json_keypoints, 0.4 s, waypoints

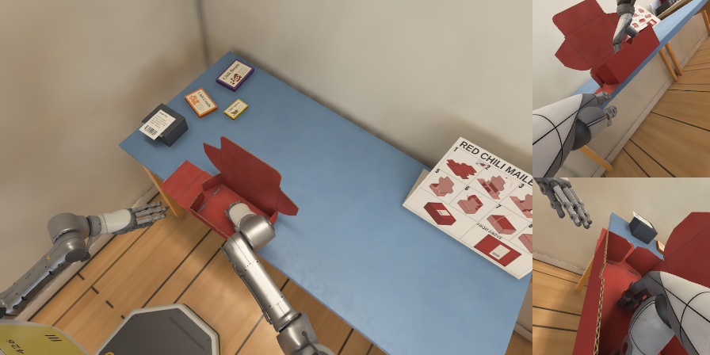R 592 -5 820, 0 -3 -100, 38 92 -3, 73, tips 11 6 134, 24 94 135, 6 96 135, -11 97 131. L 383 267 778, 20 -10 -98, -89 41 -22, 40, tips 30 -104 101, 28 -155 105, 5 -166 110, -19 -156 105. Base. Camera 367 -247 1828, 38 25 -89, 60 -80 3
{"right": {"points": [591.9, -1.1, 939.9, 574.2, -47.9, 821.3, 609.6, 37.9, 818.5], "thumb": [11.2, 5.8, 134.2], "index": [24.2, 93.7, 135.5], "middle": [6.3, 95.9, 135.4], "ring": [-11.2, 96.8, 130.9]}, "left": {"points": [358.7, 278.2, 895.3, 356.0, 278.8, 771.7, 409.0, 254.4, 784.9], "thumb": [30.4, -104.3, 101.3], "index": [28.4, -155.1, 104.7], "middle": [4.7, -165.5, 110.3], "ring": [-19.4, -156.4, 105.5]}, "base": [0.0, 0.0, 0.000]}

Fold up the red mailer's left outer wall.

{"right": {"points": [593.9, 1.7, 926.9, 571.4, -53.4, 810.8, 610.2, 41.1, 803.6], "thumb": [11.0, 5.9, 134.2], "index": [25.4, 94.7, 135.4], "middle": [6.6, 114.1, 136.3], "ring": [-11.1, 96.9, 130.9]}, "left": {"points": [357.9, 276.7, 892.8, 355.6, 277.7, 769.0, 409.1, 253.3, 782.6], "thumb": [30.6, -104.2, 101.4], "middle": [4.7, -165.1, 110.1], "ring": [-18.8, -156.8, 105.0]}}
